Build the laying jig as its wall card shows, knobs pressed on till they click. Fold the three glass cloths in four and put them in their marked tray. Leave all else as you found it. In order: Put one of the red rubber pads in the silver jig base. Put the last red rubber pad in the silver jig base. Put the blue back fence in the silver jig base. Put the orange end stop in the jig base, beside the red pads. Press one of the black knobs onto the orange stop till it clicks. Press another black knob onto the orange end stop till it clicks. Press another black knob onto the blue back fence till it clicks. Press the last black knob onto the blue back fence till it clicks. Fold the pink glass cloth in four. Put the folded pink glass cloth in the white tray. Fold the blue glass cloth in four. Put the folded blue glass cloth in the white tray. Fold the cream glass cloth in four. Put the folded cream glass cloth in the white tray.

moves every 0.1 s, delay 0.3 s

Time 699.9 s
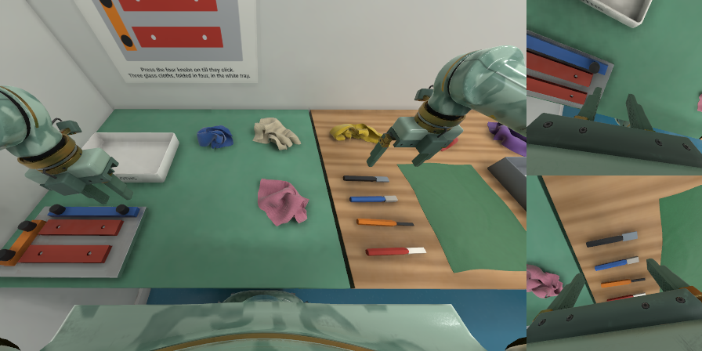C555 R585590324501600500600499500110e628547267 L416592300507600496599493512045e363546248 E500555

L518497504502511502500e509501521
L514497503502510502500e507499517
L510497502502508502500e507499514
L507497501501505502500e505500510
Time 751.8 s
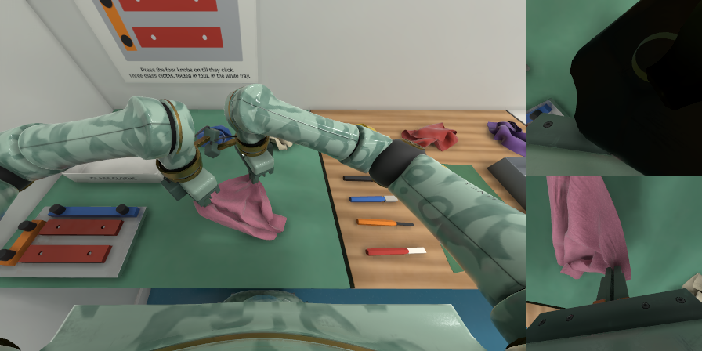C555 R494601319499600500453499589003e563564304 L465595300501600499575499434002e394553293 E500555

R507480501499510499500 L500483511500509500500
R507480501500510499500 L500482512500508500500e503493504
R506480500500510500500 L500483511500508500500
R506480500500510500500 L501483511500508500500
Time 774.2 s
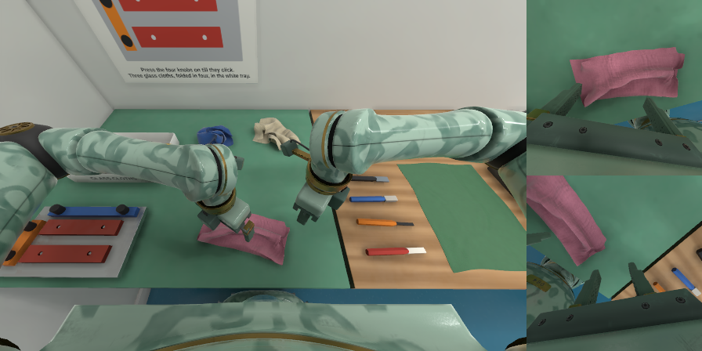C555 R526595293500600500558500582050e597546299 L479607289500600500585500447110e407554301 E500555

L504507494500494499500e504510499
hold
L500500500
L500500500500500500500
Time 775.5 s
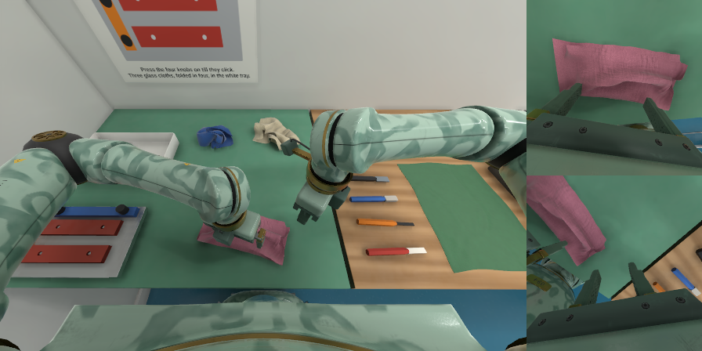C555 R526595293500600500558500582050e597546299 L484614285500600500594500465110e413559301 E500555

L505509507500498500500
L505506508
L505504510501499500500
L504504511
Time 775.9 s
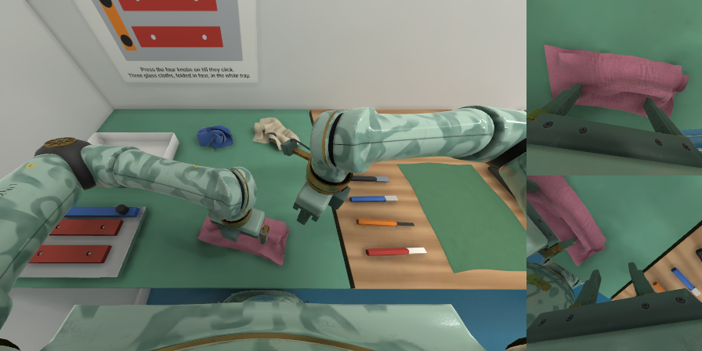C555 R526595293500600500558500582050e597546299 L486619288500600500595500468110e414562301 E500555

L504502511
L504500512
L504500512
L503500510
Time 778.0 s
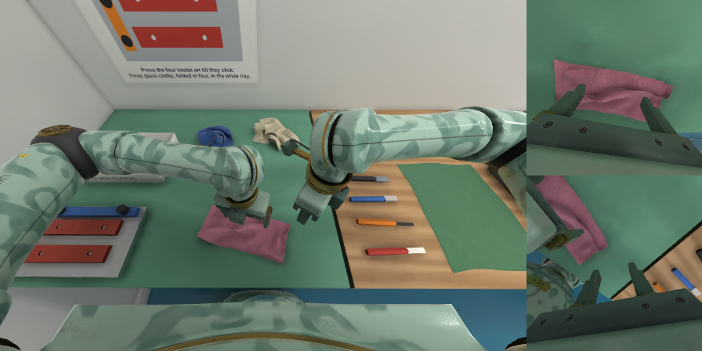C555 R526595293500600500558500582050e597546299 L488612295500600500596500473098e416557303 E500555

hold
L500499500
hold
hold
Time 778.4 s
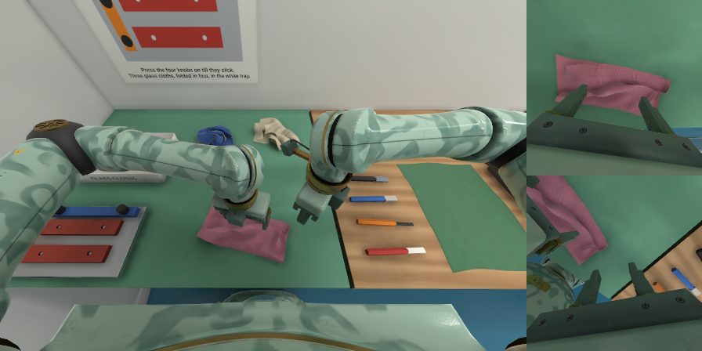C555 R526595293500600500558500582050e597546299 L488611293500600500596500473092e417555304 E500555

hold
L499503499500500500497
L499507498
L499512498e498514496
L498515498500501500497
L497516497
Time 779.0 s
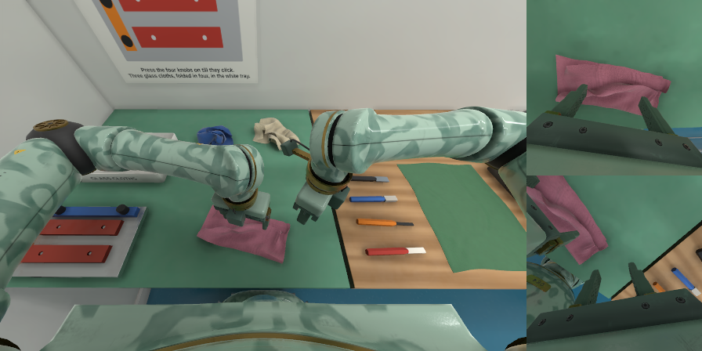C555 R526595293500600500558500582050e597546299 L488611293500600500596500473092e417555304 E500555

L497516497500500500497
L498513498
L499510498
hold
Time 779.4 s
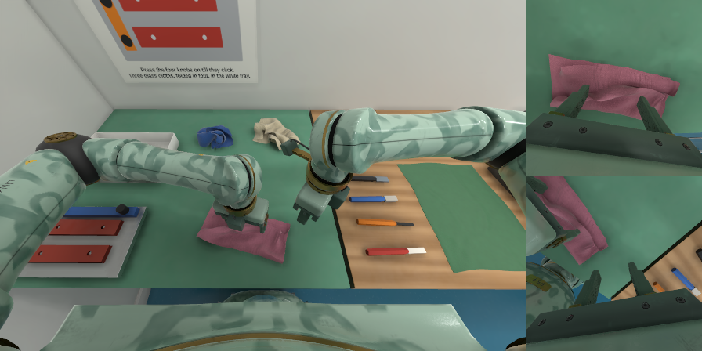C555 R526595293500600500558500582050e598546299 L487617292500600500596500472086e416561302 E500555

L499501499
hold
hold
hold
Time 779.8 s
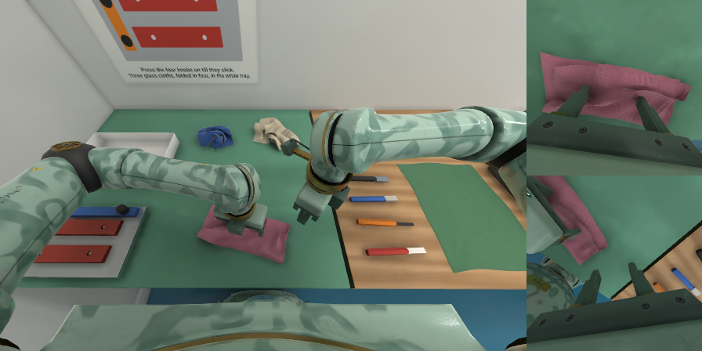C555 R526595293500600500558500582050e598546299 L487621291500600500596500472083e415564300 E500555

L501501500
L500502500
L500503499
L500503499
hold
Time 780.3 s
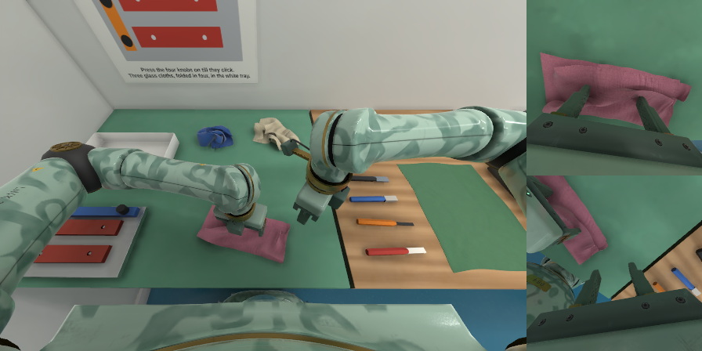C555 R526595293500600500558500582050e597546299 L487621291500600500596500472083e415564300 E500555

L500502500500501500497
hold
hold
hold
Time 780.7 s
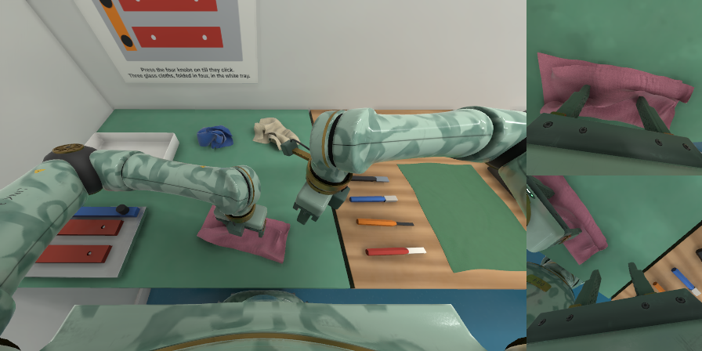C555 R526595293500600500558500582050e597546299 L487623291500600500596500472083e415565300 E500555

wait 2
L500501500500500500497
L500501500500500500496
L500502499
L500502499500500500497
hold
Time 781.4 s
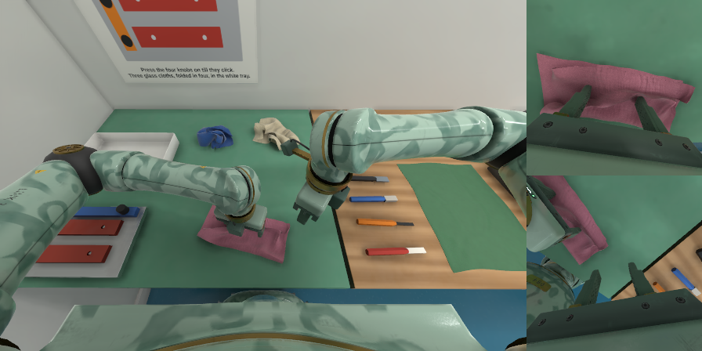C555 R526595293500600500558500582050e597546299 L487623291500600500596500472077e415565300 E500555

L500503500500500500497
hold
L500502499500500500497
hold
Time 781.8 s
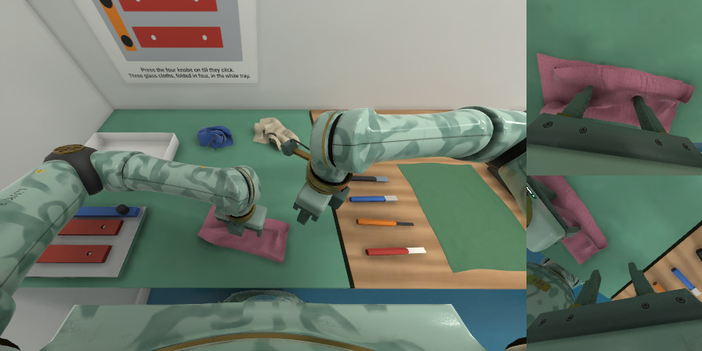C555 R526595293500600500558500582050e597546299 L487623291500600500596500472074e415565300 E500555

L500502499500500500497
hold
L499503500500500500497
hold
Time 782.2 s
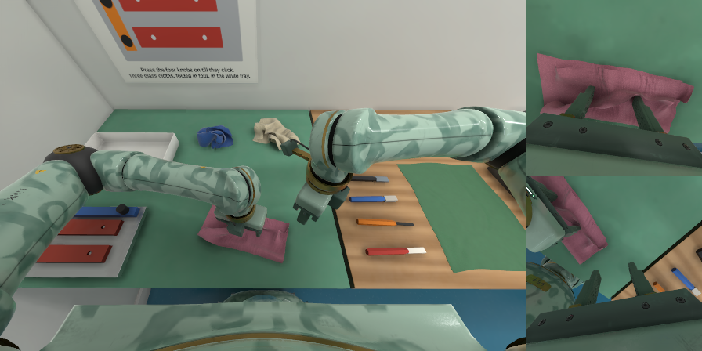C555 R526595293500600500558500582050e597546299 L487623291500600500596500472068e415565300 E500555

L500502499500500500497
R500500500
L500502499500500500497
hold
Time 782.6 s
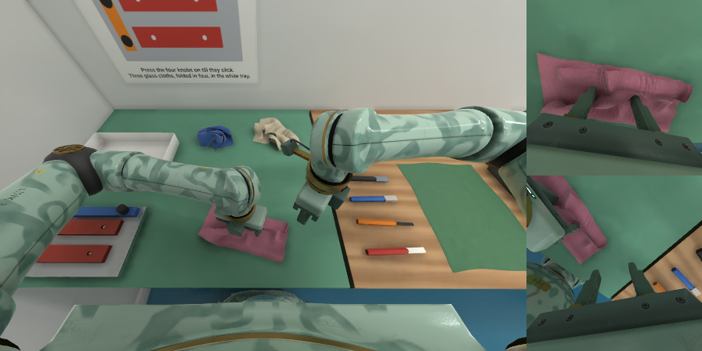C555 R526595293500600500558500582050e597546299 L487623291500600500596500472063e415565300 E500555

L499503499499500500497
hold
L500502500500500500497
hold
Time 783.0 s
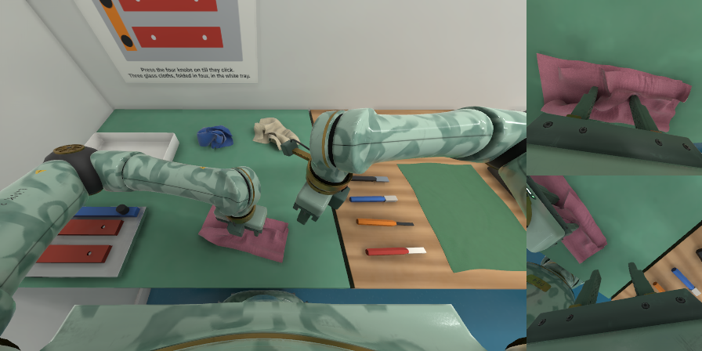C555 R526595293500600500558500582050e598546299 L487623291500600500596500472058e415565300 E500555

L500503499500500500497
hold
L500502499500500500497
hold
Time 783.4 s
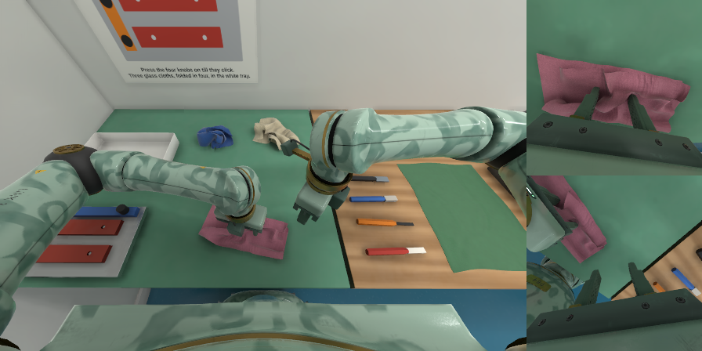C555 R526595293500600500558500582050e598546299 L487623291500600500596500472052e415565300 E500555

L499502499499500500497
hold
L500503499500500500497
hold
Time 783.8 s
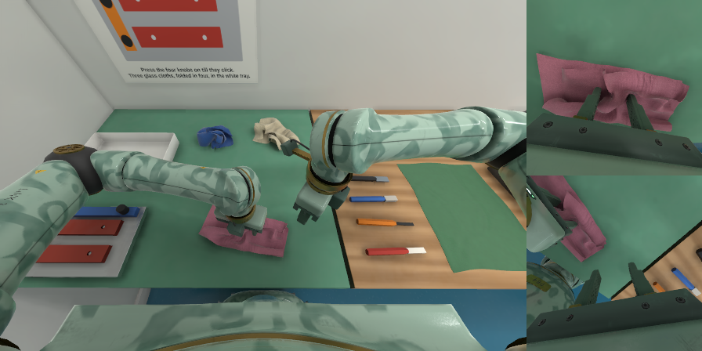C555 R526595293500600500558500582050e598546299 L487623291500600500596500472047e415565300 E500555

L500503499500500500497
L500502499
L499502499499500500497
hold
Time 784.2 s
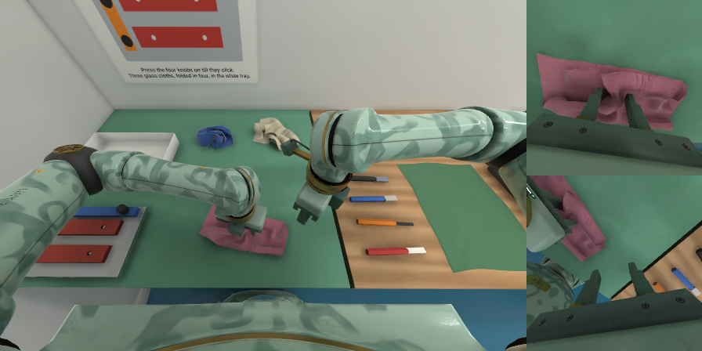C555 R526595293500600500558500582050e598546299 L487623291500600500596500472041e415565300 E500555

L500503499500500500497
hold
L500502499500500500497
hold
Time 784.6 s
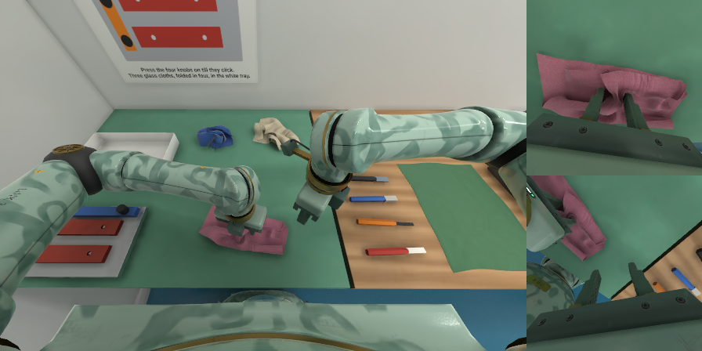C555 R526595293500600500558500582050e598546299 L487623291500600500596500472036e415565300 E500555

L500503500500500500497
hold
L500502499499500500497
hold
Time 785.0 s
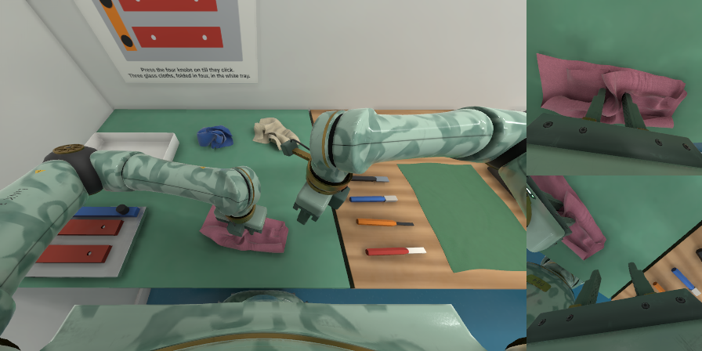C555 R526595293500600500558500582050e598546299 L487623291500600500596500472031e415565300 E500555

L499503499500500500497
hold
L500502499500500500497
hold
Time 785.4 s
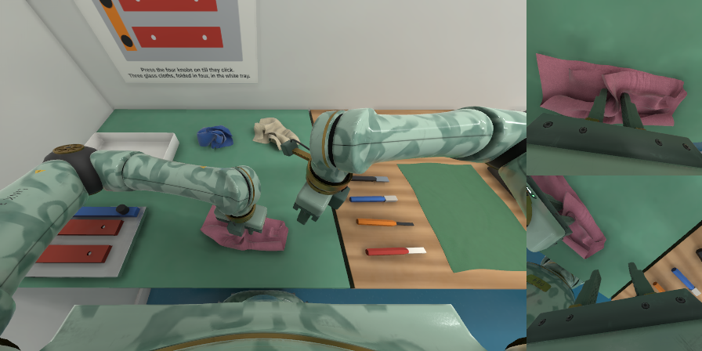C555 R526595293500600500558500582050e598546299 L487623291500600500596500472026e415565300 E500555

L500503499500500500497
hold
L500502499499500500497
hold
